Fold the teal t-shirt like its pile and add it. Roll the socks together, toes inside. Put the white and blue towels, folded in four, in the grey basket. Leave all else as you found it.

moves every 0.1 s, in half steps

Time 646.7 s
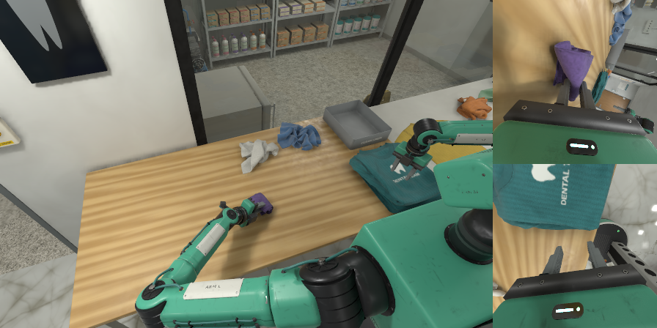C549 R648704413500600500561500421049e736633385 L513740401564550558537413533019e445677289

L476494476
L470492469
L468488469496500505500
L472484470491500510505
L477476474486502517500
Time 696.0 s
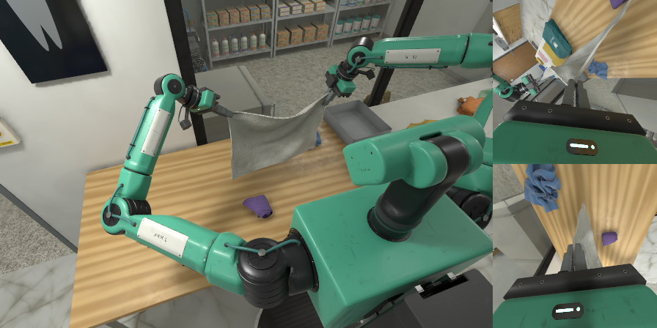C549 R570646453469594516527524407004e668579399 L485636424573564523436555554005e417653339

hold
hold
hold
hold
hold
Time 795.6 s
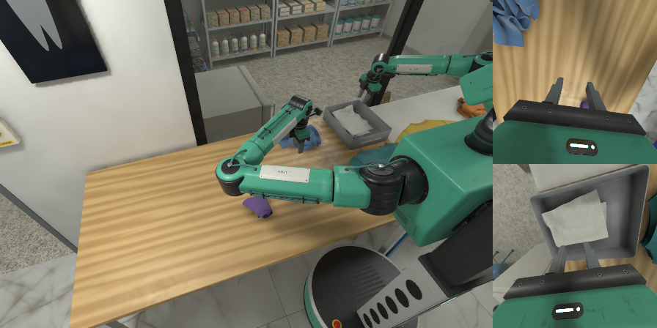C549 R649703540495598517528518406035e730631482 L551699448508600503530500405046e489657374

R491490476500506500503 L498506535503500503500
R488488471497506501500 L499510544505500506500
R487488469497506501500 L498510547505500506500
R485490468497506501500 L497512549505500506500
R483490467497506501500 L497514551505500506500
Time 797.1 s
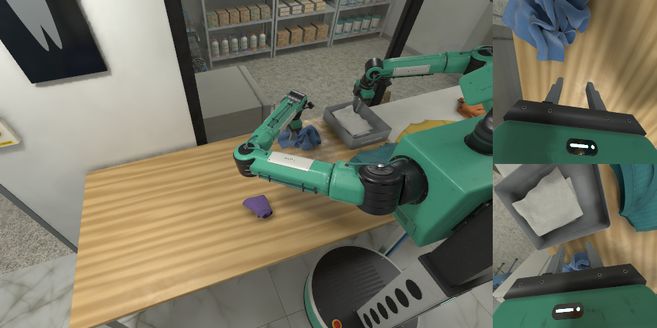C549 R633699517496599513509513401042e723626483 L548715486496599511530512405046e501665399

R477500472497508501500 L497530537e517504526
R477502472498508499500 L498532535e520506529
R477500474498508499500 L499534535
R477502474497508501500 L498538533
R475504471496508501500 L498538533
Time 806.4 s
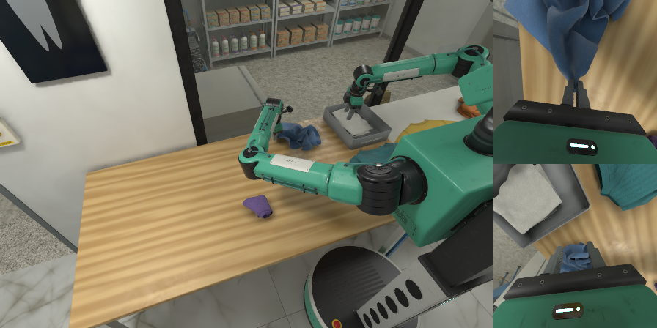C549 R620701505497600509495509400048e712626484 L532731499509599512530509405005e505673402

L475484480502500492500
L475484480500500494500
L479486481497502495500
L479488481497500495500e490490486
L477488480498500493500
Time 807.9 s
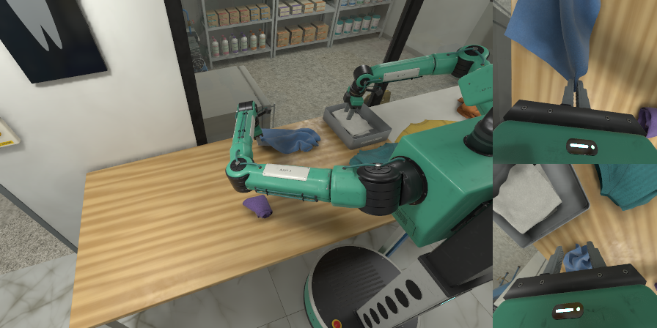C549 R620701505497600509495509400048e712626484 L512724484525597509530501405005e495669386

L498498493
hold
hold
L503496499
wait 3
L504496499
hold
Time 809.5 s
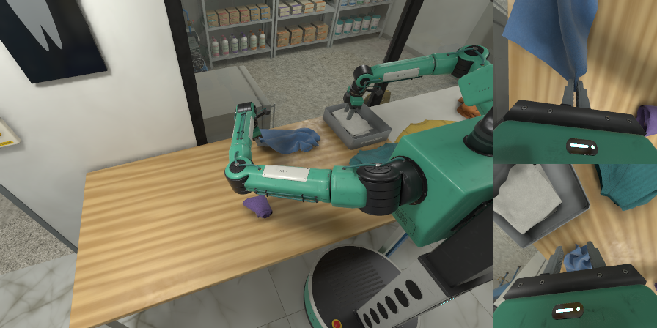C549 R620701505497600509495509400048e712626484 L511724482525596508530500405005e494669384

L493500477501500498500
L492500472
L489502469501500498500
L489502469501500498500
L490502472
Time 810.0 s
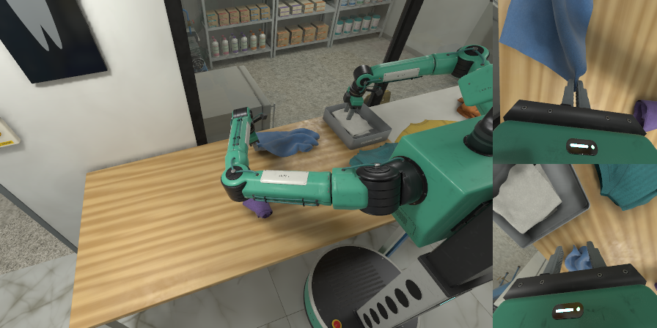C549 R620701505497600509495509400048e712626484 L507726475527596509530500405005e492669377

L490502472501500498500
L489502469
L489502469501500498500e492490479
L488502471
L488502471501500498500
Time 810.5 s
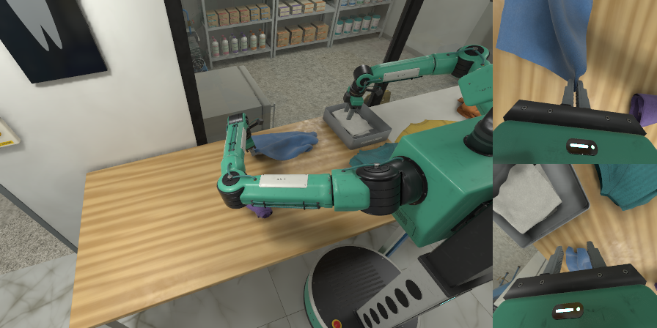C549 R620701505497600509495509400048e712626484 L504727467529595509530500405005e489667369

L491504470
L490502472501500498500
L488502471501500498500
L488502471
L488504471501500498500
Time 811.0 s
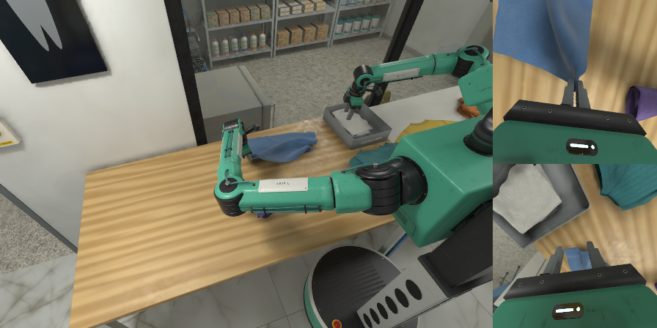C549 R620701505497600509495509400048e712626484 L500729459530595510530500405005e488666362

L488504471
L488504471501500498500
L488504471
L487504473501500498500
L491502476
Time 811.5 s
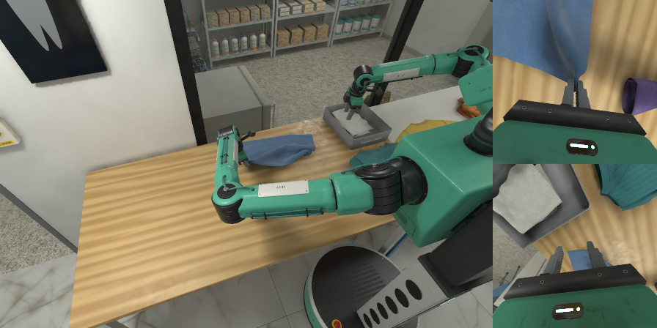C549 R620701505497600509495509400048e712626484 L496730452532594510530500405005e487664355

L493502481
L496502486
L499500491
hold
hold
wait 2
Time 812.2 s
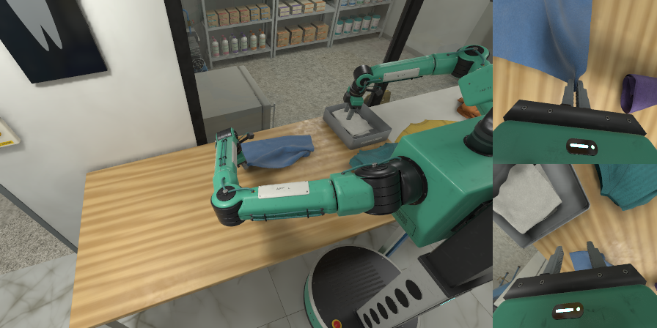C549 R620701505497600509495509400048e712626485 L495731450532594510530500405005e486663352

L504498495
L505500491502500501500
L507504485503500503500
L508506481505500506500
L508508480505500506500
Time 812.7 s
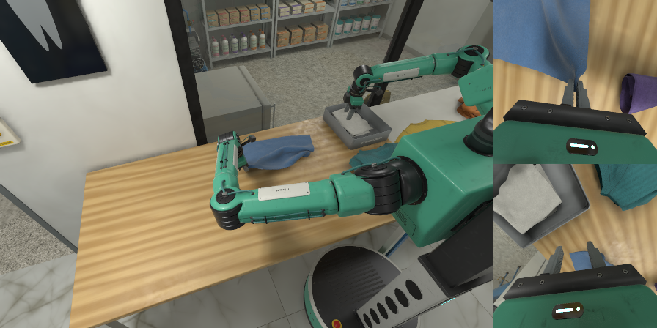C549 R620701505497600509495509400048e712626485 L496733447529595513530504405005e486662349

L511512478505498506500
L511514478505498506500
L512514481506500508500
L512514483506498508500
L512516483505498510500
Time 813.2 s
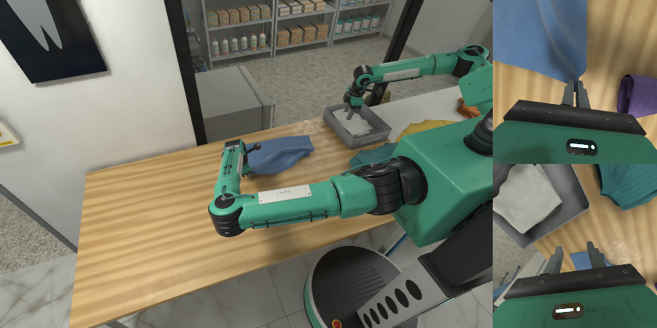C549 R620701505497600509495509400048e712626485 L498737442523596518531510405005e486660342

L512518483503500509500
L511516485503500511500
L510516486503498511500
L507516490503498509500
L507512492502498507500
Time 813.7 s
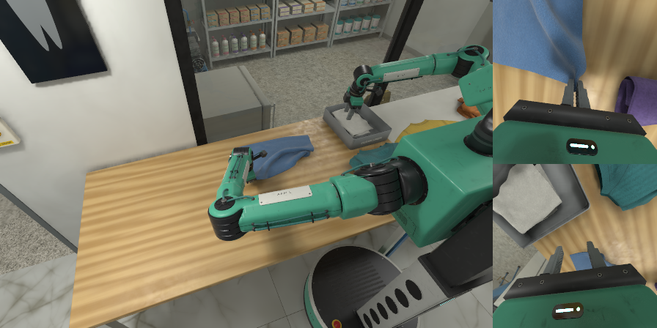C549 R620701505497600509495509400048e712626484 L500743438514597521531516406005e486659339

L506506494503500505500
hold
L503498499
hold
hold
L503496499500500500503
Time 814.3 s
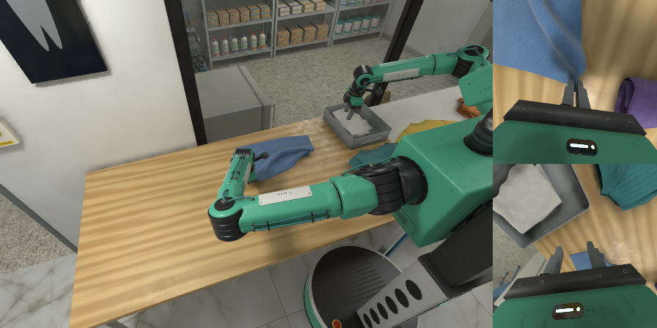C549 R620701505497600509495509400048e712626485 L501743438512597521530517406005e486659339

L503496499500500500507
L501496498
L501494498499500502507
hold
L503496499500500500506
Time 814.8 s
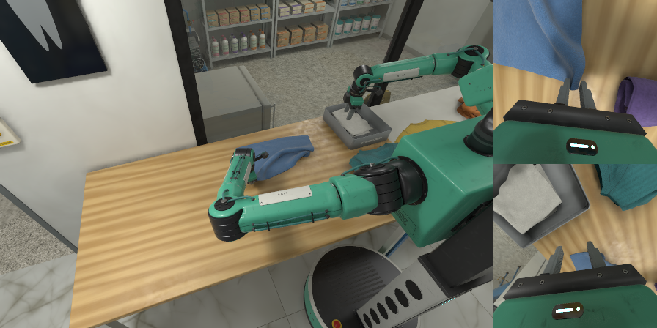C549 R620701505497600509495509400048e712626485 L501743438512597521530517406019e486659338

L503496499
L503494499
L501486498
R500500500498498499500 L501478498500500500504
R498500499 L498468499
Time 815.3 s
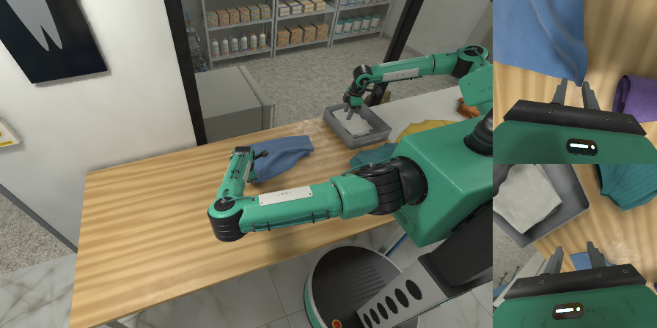C549 R620701505498600508496508400048e711626485 L501740438512597521530517406029e486658338

R494502500 L498460499
R491504501498498499500 L498456499
R487506502496498499500 L497456501500500500505
R482508503496498499500 L495462509497500501500
R479510506498496499500 L495468517495500503500
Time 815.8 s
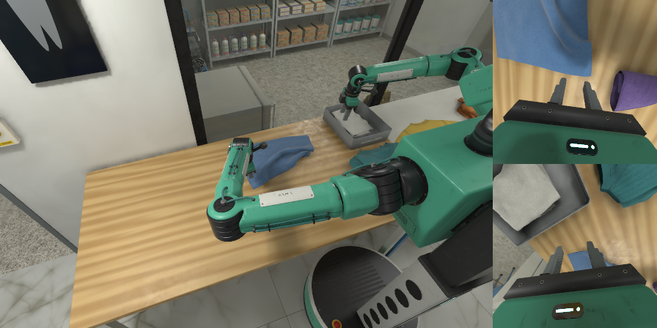C549 R615703506499600505498505400048e707628485 L499729439511597520530516406034e486655337

R474512509498496499500 L494470527492500504500
R470514509497496501500 L493470536492500504504
R465516510496496501500 L493474544492500504500
R463518512 L490476551492500504500e502522568
R463520512498498499500 L487480555492500504500e503516570
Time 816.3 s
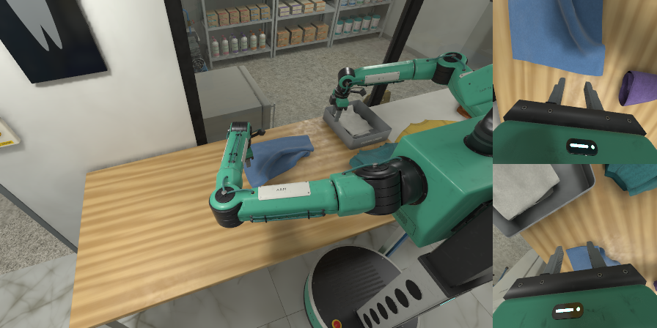C549 R607707509499600502501502400048e697633485 L496723450509599513530510405038e486660349

R463520512498496499500 L487482557492500504505
R465518510498496499500 L489484555492498504500
R467520511498496499500 L490488553492498504500
R469520511498496499500 L491494550495500503500
R472522508496496499500 L492498546495500503500
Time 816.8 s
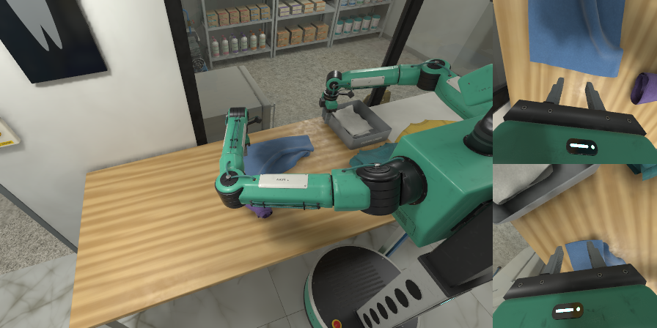C549 R596714513500600499505499400048e684638484 L492720466506600506530504405043e488664368

R475522507 L491502543493500502500
R476522509497498501500 L491504543493500502503
R478522510496496501500 L493506544495500503500
R476524509 L493510542495500503500
R476526509497496501500 L493512544495500503500
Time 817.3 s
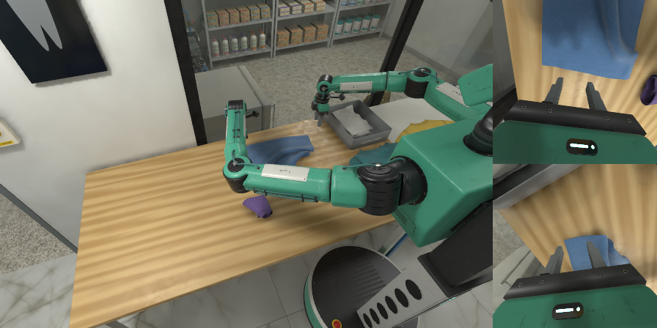C549 R589721516501600495507495400048e673645481 L489722478505600500530498405046e493666383

R479526508496496501500 L493514544493500502500
R479526508 L493520544493502502500
R481528507498496499500 L491522543495500503500
R481528507498496499500 L493526542495500503500
R481528507496496499500 L494528540495500503500
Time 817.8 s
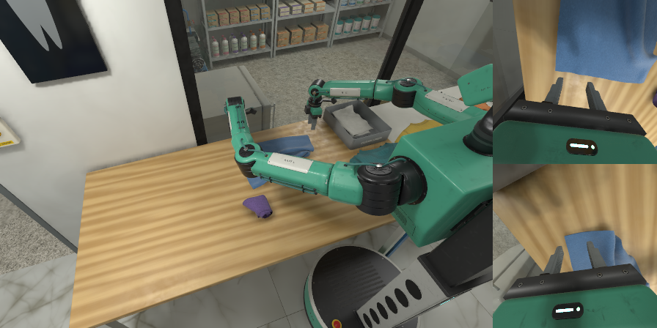C549 R583729518501600492510492401048e662653476 L487728490504600494530493405046e502668401

R485524508 L495526536495500503500
R488520505497498501500 L494524532496500501500
R494514505 L497518522497500501500
R497510501500498500500 L500510515
L500504506499500502500
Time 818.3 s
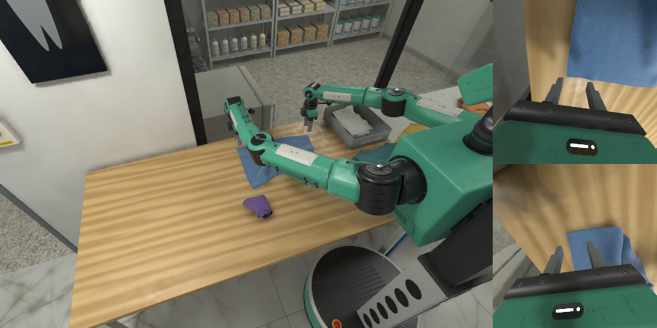C549 R579735521502599489513489401048e650659469 L485735498503599490530490405046e513668415

hold
R506498495
R506498495
hold
hold
R508496494 L506496495
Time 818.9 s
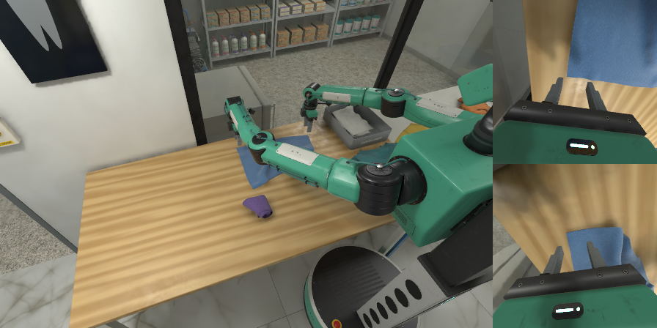C549 R579735520502599489513489401048e650659469 L484735498503599490530489405046e514668416

R511496493 L506496494
hold
hold
hold
R504502495 L503502497
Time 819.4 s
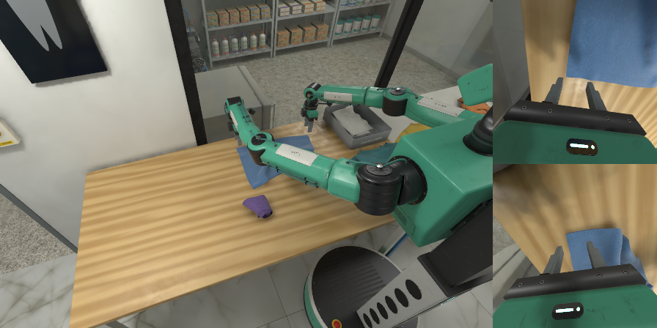C549 R580735520502599489513489401048e652659470 L485735498503599490530489405046e513668415

R504508495 L503506497
R504514495 L503512497502500501500
R502520492 L503518497
R501524490502500501500 L504526495
R503528490 L504528495502500501500
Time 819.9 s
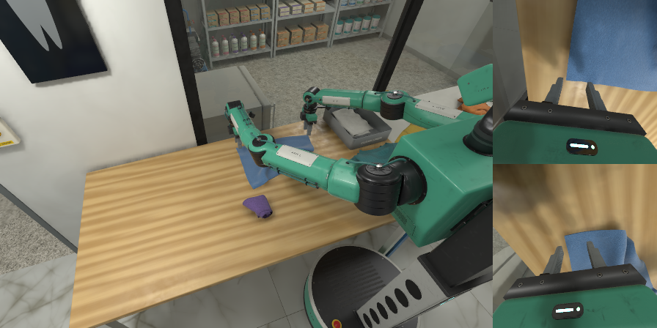C549 R579740519502599490513490401048e650662468 L485740498503600491530490405046e514671415

R502526492502502501500 L504526495
R502522492 L504522495
R504516493502500501500 L505516497
R504510493 L503510497502500501500
R504502495
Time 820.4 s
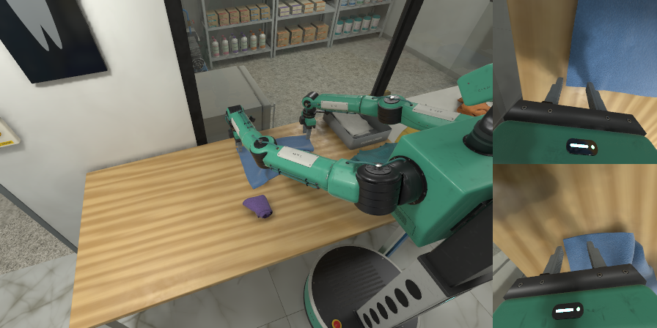C549 R579747519501600491512491401048e647666466 L485747498502600492530491405046e516673416

R504498493
hold
hold
hold
hold
R506498495 L504500495
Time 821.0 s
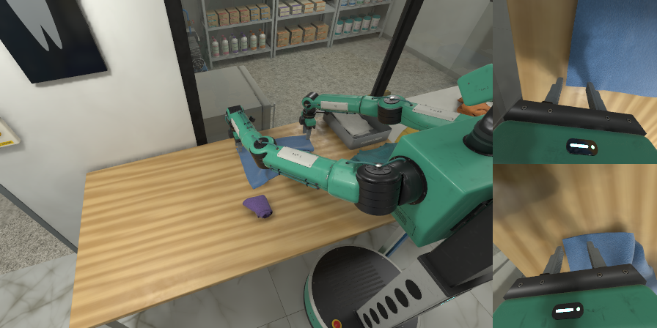C549 R578747519501600491512491401048e647666466 L485746498502600492530492405046e516674415

R506504495 L504506495
R506510494 L504510495
R506512494 L503510497
R506508494 L505508497
R504504493 L506506495
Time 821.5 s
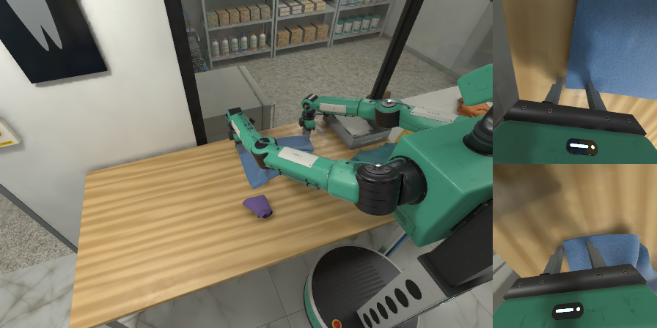C549 R578750518501600491512491401048e644668463 L484749497502600492530492405046e517675416

R506502494 L506506495
R506504494
R506504495 L506504495
R506504494
hold
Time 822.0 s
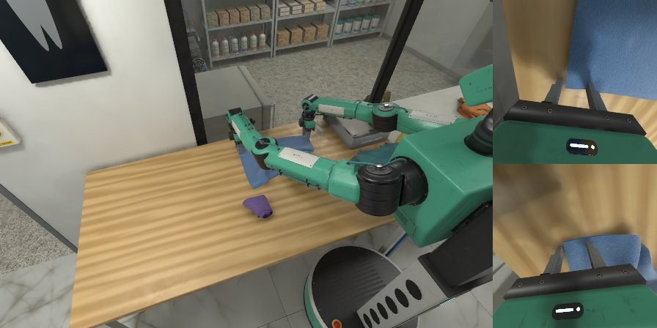C549 R578750518501600491512491401047e640670458 L484749497502600493530493405046e517675416

R508502494499500502500
hold
hold
hold
hold
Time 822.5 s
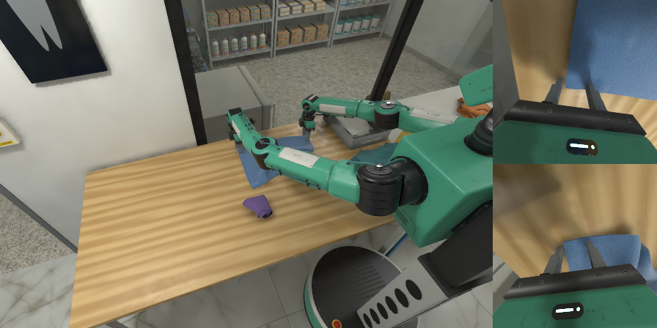C549 R578750518501600491512491401047e643669461 L484749497502600493530493405046e517675416

R506502494500500500495 L506504495498500499496
R507502492 L506504494
R507502490500500500490 L507504492499502497492
R508502488 L505502489
R508500488498500499496 L506502487498500499494
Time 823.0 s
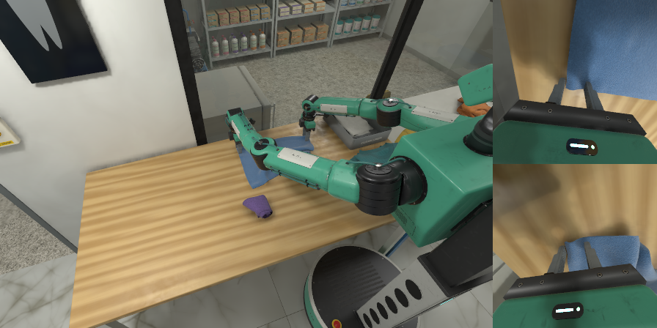C549 R578750518501600492512492401037e647668465 L485749497502600493529493405038e516675415

R508500488
R508502488500500500495 L505502489498500499495
R507502490 L505502489
R507502492500500500495 L505502491500500500495
R505502489 L505504491
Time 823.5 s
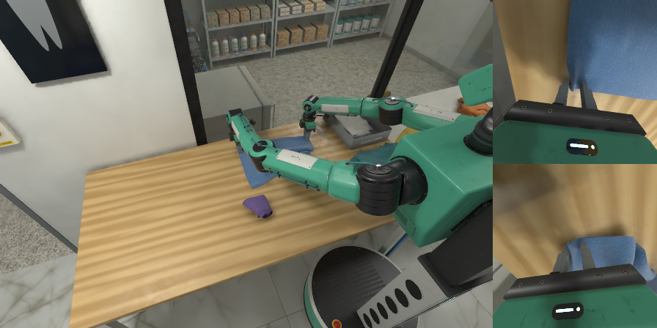C549 R579750517501600491512491401023e649667466 L485749495502600492529492405022e514676413

R505502489500498500496 L505504491500500500496
R507502492
R506504494500500500495 L504504493498500499495
R507504492 L505504491
R505504491500500500495 L504504493500500500496
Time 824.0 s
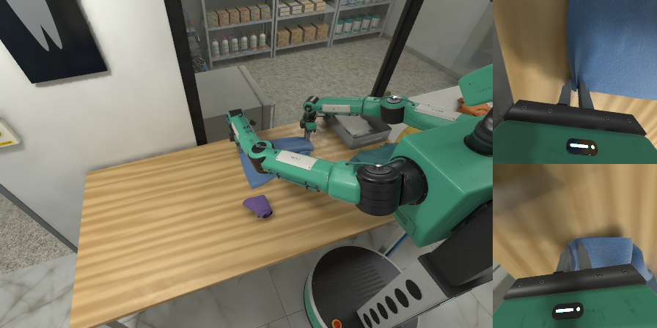C549 R579750515501600491513491401015e651667468 L486749495503600492529491405014e514676412

R505504491 L505504491
R506504494500500500497 L504504493500500500495
R506504494 L504504493
R506504495 L504504493
R506504494 L505504491
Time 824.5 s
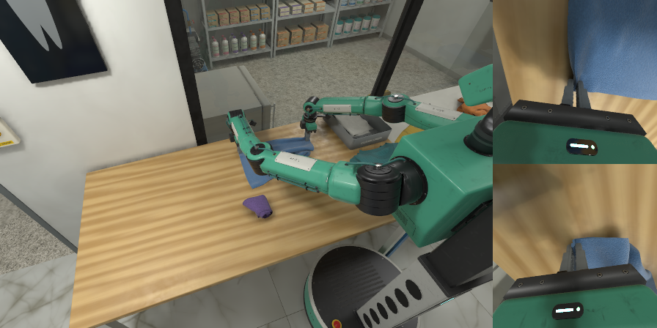C549 R579750514501600491513491401006e653666469 L486749494503600492529491405006e512676410

hold
R504502493 L502502492
L502504494
hold
R506504495
hold
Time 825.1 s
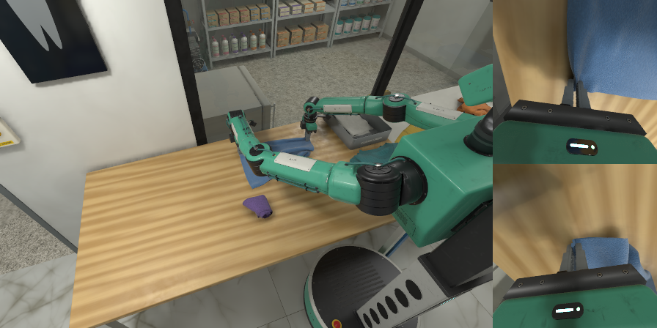C549 R579750514501600491513491401006e654666470 L486749493503600492529491405006e512677409

hold
R506498495 L504498495
R506490495 L504492493
R505482497502498501500 L504482493502500501490
R505472497 L505472491504500501500
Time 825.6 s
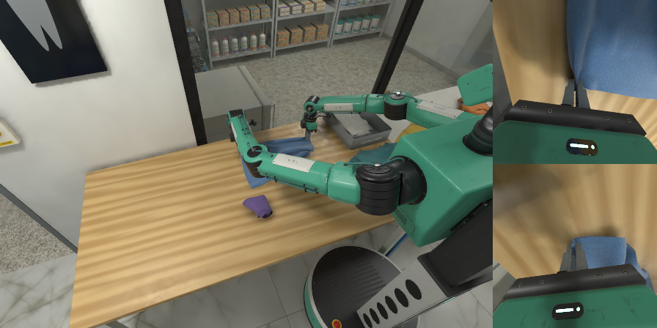C549 R579748514501600492514492401006e656665471 L486747492502600493529492405004e510676407

R508464496504498499500 L505464489
R508460496504498499500 L507462490504498501500
R509460499502496501500 L507460492
R507460498502496501500 L507462490502500501500
R508462496502496501500 L509460490502500501500
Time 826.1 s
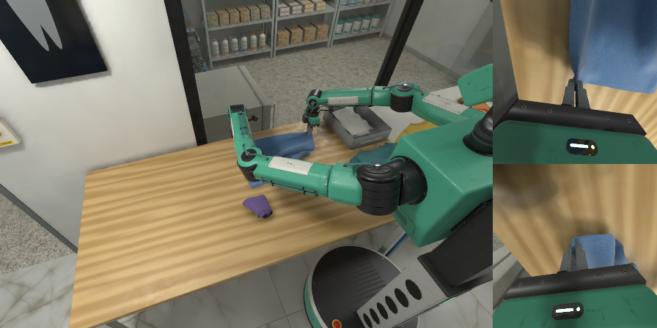C549 R580738513501600495516495401006e661658475 L487739490502600495530495405004e504674401

R510460495 L510460488502500501500
R511460493502498501500 L510460486502500501500
R511462493502496501500 L513460485502500501500
R511464491502496501500 L513460485502500501500
R513462493502498501500 L513462485502500501500
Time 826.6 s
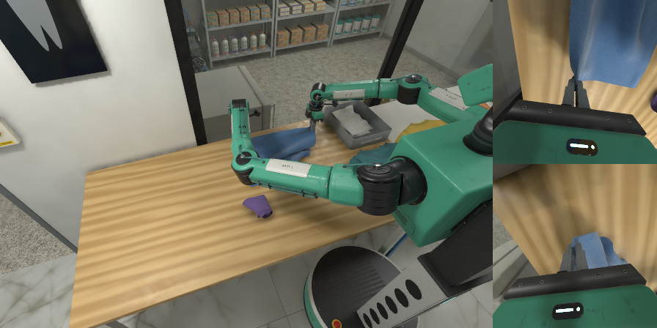C549 R583727512501600497519497402006e666650479 L490728486501600497530497405004e500671395

R513462493502496501500 L512462487502500501500
R513462491 L514460488
R514462494502496501500 L514460490502500501500e492482493
R513462493 L514462490504500501500
R512462495502498501500 L513462491
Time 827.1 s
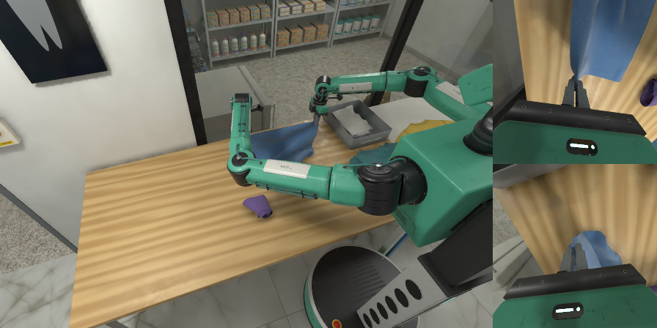C549 R585718511500600499522499403006e672644481 L493719484500600499530499405004e497667391

R511462497502496501500 L510460495
R511462499 L511460499502502501500
R510462501500498500500 L511460499
R511462499500498500500 L510460501
R511460499500498500500 L508460500
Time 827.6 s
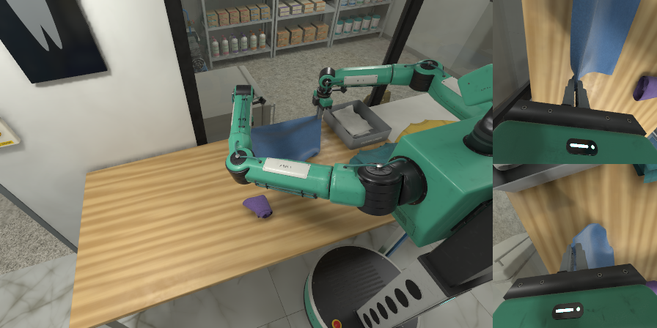C549 R588707511500600500525500403006e676638482 L495707484500600500530500405004e496664390

R510460501500498500500 L510462501
R510462501 L510460501
R510462501500498500500 L510460501
R512460502 L510460501
R512460502500498500500 L510460501
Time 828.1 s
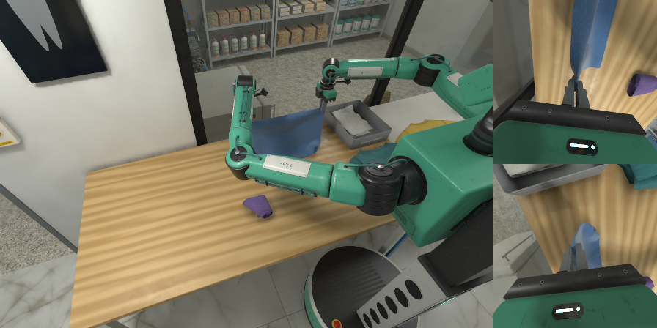C549 R590698512500600500526499404006e678632482 L497698484500600500530500405004e496660392

R510460501 L510458501
R510460501500498500500 L510460501
R511460504 L510460501
R511460505500498500500 L510460501
R511462504 L513460500
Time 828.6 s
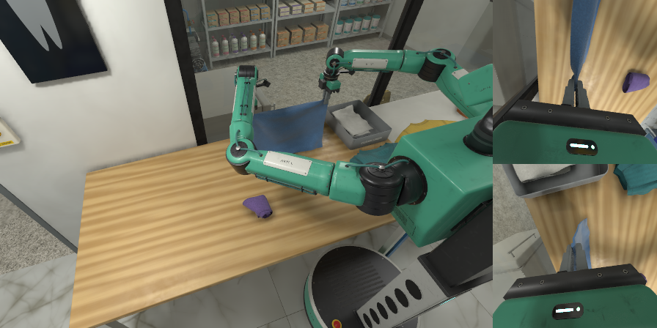C549 R592687513500600499528499404006e680627482 L500687485500600500530500405004e496657394

R510466503500498500500 L511464499
R510470503 L508468500e504482514
R508476502500498500500 L506476500e502482507
R506482500 L506482500e502484507
Le502490507
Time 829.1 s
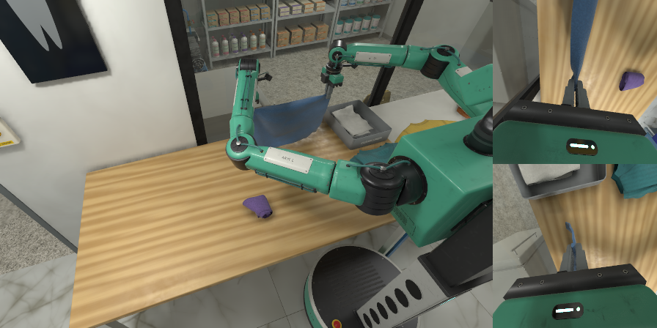C549 R593680514500600499529499404006e682624482 L501681485500600500530500405004e496652396

R503496499 L503494499
hold
hold
hold
hold
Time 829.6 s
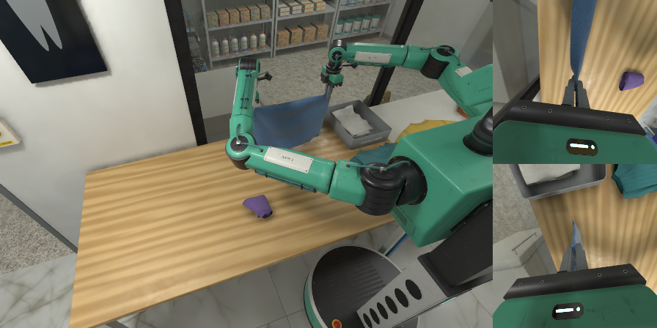C549 R593680514500600499529499404006e681624482 L501680485500600500530500405004e496651396

R503498499
R502500501
hold
hold
hold
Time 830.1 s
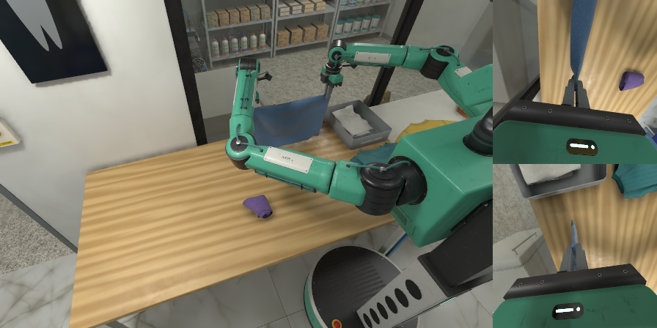C549 R593681514500600499529499404006e681624482 L501680485500600500530500405004e496652396

hold
hold
hold
hold
hold
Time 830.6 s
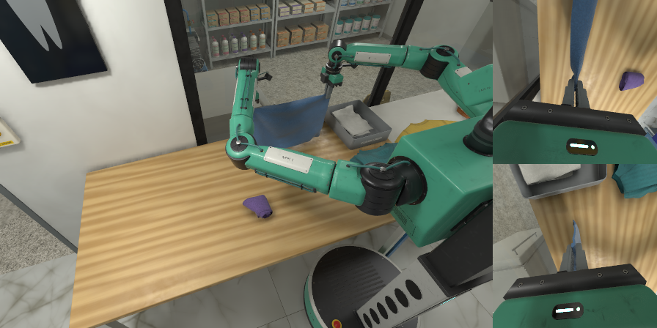C549 R593681514500600499529499404006e681624482 L501680485500600500530500405004e496652396

hold
hold
hold
hold
hold
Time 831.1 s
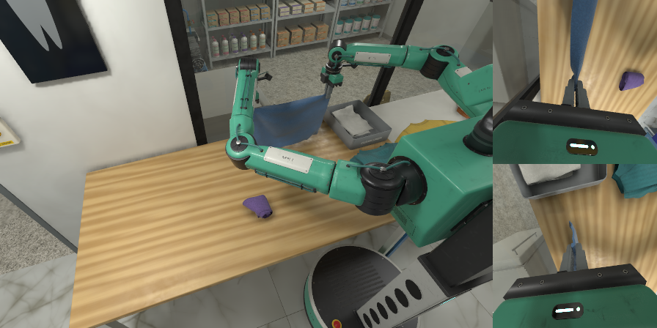C549 R593681514500600499529499404006e681624482 L501680485500600500530500405004e496652396

hold
hold
hold
hold
hold
